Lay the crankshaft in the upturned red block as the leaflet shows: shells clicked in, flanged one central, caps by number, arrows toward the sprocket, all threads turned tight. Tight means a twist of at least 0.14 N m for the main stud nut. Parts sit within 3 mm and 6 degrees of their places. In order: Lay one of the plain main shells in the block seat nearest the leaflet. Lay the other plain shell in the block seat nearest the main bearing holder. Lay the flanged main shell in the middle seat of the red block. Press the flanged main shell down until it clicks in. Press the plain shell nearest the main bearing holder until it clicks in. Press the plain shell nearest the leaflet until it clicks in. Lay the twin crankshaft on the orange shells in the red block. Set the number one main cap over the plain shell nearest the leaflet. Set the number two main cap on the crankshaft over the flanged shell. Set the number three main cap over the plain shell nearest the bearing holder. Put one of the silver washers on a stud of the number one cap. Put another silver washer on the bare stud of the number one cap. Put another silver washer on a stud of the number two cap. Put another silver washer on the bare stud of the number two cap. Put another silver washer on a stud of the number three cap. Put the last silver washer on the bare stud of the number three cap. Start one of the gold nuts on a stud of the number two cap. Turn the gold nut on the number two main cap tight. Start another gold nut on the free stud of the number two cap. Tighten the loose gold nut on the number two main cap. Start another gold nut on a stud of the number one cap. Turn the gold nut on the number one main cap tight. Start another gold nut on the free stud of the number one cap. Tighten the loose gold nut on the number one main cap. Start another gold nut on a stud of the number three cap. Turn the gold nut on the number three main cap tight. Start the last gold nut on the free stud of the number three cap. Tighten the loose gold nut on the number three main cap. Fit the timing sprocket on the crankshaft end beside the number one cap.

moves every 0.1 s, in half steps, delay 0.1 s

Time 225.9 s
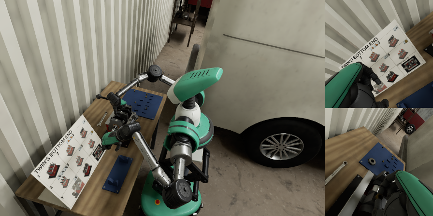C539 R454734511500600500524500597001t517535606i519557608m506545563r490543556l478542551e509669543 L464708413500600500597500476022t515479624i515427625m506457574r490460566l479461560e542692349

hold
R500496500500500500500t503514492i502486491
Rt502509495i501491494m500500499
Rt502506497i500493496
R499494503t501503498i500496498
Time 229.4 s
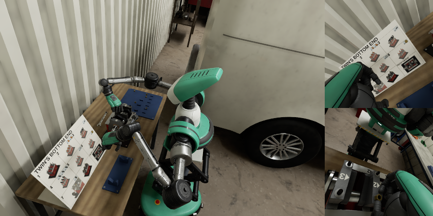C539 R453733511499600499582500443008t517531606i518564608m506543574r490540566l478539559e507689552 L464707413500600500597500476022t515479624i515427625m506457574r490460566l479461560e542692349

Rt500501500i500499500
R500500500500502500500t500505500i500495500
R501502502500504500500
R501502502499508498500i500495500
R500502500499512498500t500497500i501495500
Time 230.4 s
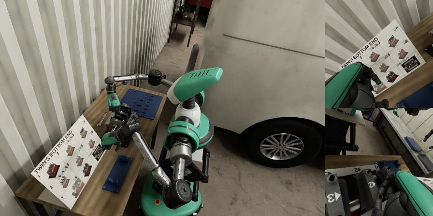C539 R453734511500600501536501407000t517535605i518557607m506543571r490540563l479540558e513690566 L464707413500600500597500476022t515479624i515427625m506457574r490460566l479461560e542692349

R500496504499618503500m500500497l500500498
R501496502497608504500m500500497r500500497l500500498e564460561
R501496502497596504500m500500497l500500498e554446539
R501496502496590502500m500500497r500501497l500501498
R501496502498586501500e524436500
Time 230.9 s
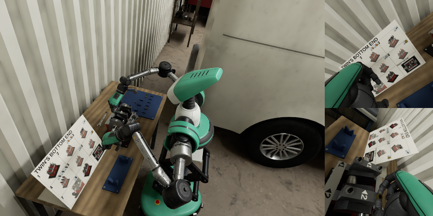C539 R453734512500600501441501419000t517535606i519557608m507543567r490540560l479540554e529681584 L464707413500600500597500476022t515479624i515427625m506457574r490460566l479461560e542692349

R501496502501582502500m500500497r500501498l500501498
R502496499501582502500
R502496499498586501500e490448465
R500496500498588501500m500502499r500501499l500501499
R500496500501596502500e466458438
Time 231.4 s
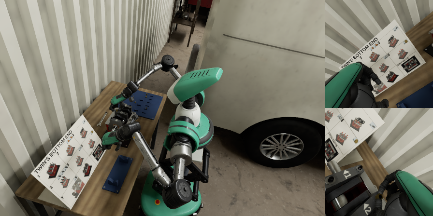C539 R453734512500600500401500486000t517535606i519557608m507543563r490541557l478541552e532666580 L464707413500600500597500476022t515479624i515427625m506457574r490460566l479461560e542692349

R500496500503608501500
R500496500502616499500t503516491r500501499e447474408
R500496500500620500500
R500496500500620500500e448504403
R500496500502620499500
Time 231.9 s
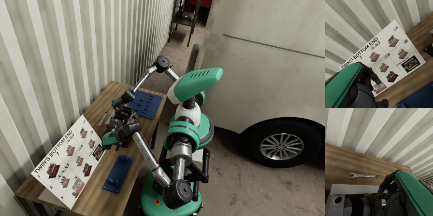C539 R454734512499600500437500578001t517535606i519557608m507545563r490542556l478542551e520659560 L464707412500600500597500476022t515479624i515427625m506457574r490460566l479461560e542692349

R500496500502618499500e455530415
R500496500501618497500
R500496500499592498500
R500496500499546498500
hold
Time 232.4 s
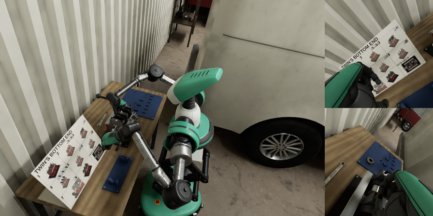C539 R454734511500600500527500596001t516535606i519557608m507545563r490543556l478542551e510667541 L464708412500600500597500476022t515479624i515427625m506457574r490460566l479461560e542692349

hold
hold
R500500500500500500500
hold
hold
Rt505516490
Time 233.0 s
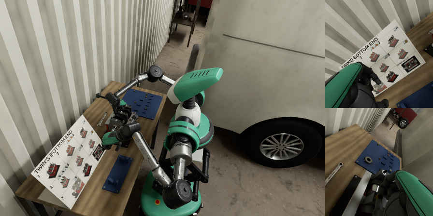C539 R454734511498600501529500596001t516535606i519557608m507545563r490543556l478542551e509668540 L464707413499600500597500476022t515479624i515427625m506457574r490460566l479461560e542692349

Rt503510495i501490494
R499498503498498496500t500502499i500498499
R499496503497494495500t500499500i501501500
R499496503498490496500t500498500i501502500
R499496503499476498500t500498500i500502500
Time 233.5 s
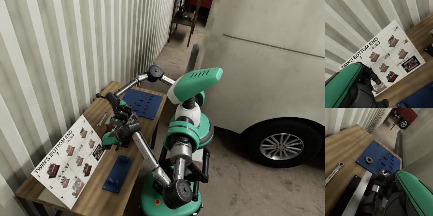C539 R454734511499600501527500596002t516534606i519557609m507545563r490543556l478542551e509667540 L464707412500600500597500476022t515479624i515427625m506457574r490460566l479461560e542692349

R501496502498446496500t500498500i499502500
R501494502498416496500t500496501i499504500e527466547
R501492502499396498500t500496500
R501494502500388500500e544470579
R501496502500384500500t501500499i500502500m500499502r500499502l500499501
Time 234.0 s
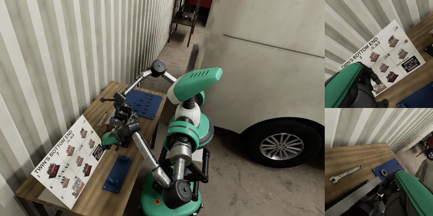C539 R454733512500600500468500595010t516529607i518562609m507545563r490543556l478542551e515661550 L464708413500600500597500476022t515479624i515427625m506457574r490460566l479461560e542692350

R498498501499382498500t501502499m500499506r500499504l500498503e553496594
R497500499497384499500m500498507l501498505
R500500500498386501500t501502500i500500499m500499507r500499506l501499503e553526588
R500500500498394501500m500500506l501498503
R498498501497402499500r500499505l501499503
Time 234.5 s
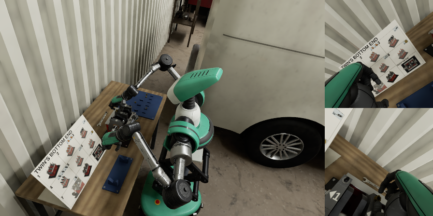C539 R453732512500600502401500515008t517530606i518564608m507543570r490541561l478540555e528662574 L464707413500600500597500476022t515479624i515427625m506457574r490460566l479461560e542692349

R497500499497408499500i499500500r500500502
R496500500497414499500r500500502l500500502e509542529
R497500499497416499500
R497500499497416499500l500500501
R498502501497414499500
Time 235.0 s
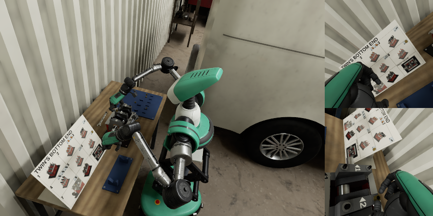C539 R453732512499600502425501434008t517531606i518564608m507544574r490540566l479539559e532673584 L464707413500600500597500476022t515479624i515427625m506457574r490460566l479461560e542692349

R499500498499408498500
R500500496499396498500
R500502496498386496500e432536430
R500506496498382496500
R502506495501382497500
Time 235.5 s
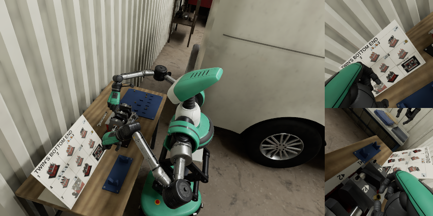C539 R453732512499600501507501400008t517531606i518564608m507544574r490540566l479539559e520687576 L464707413499600500597500476022t515479624i515427625m506457574r490460566l479461560e542692349

R505506496501382497500e437504381
R505504497501404497500
R504500498502450499500
hold
hold
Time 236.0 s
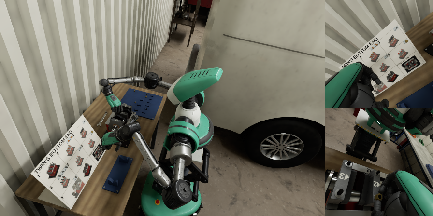C539 R453734511499600499582500442008t517531606i518564608m507544574r490540566l479539559e507689552 L464708412500600500597500476022t515479624i515427625m506457574r490460566l479461560e542692349

hold
R500500500501502497500t500505500i501495500
R500500500501506497500
R502500499502510499500i501495500
R503500501500516500500t500497500i500495500
